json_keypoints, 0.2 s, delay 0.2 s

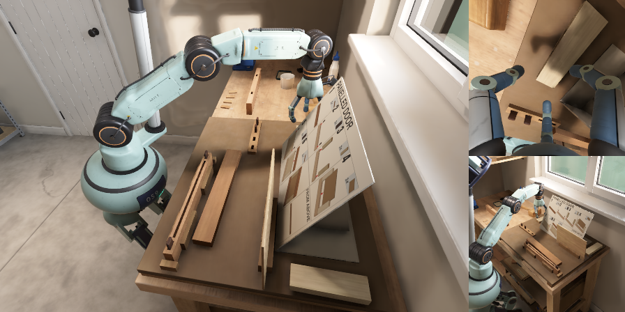R 484 419 113, 1 0 -100, 36 -93 0, 83, tips 0 -49 147, 43 24 146, -43 25 146. Base. Camera 712 -395 628, -43 63 -65, 85 53 -5
{"arm": {"points": [482.9, 419.0, 233.4, 465.3, 467.1, 113.3, 502.2, 371.1, 113.5], "thumb": [0.0, -49.2, 146.8], "index": [42.9, 24.5, 146.4], "middle": [-42.8, 25.0, 146.5]}, "base": [0.0, 0.0, 0.000]}

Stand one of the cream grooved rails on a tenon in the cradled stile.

{"arm": {"points": [483.8, 418.7, 232.4, 466.0, 466.9, 112.3, 503.0, 370.5, 112.5], "thumb": [0.0, -49.3, 146.8], "index": [43.6, 25.1, 146.8], "middle": [-42.6, 24.9, 146.2]}, "base": [7.2, 28.5, -0.034]}
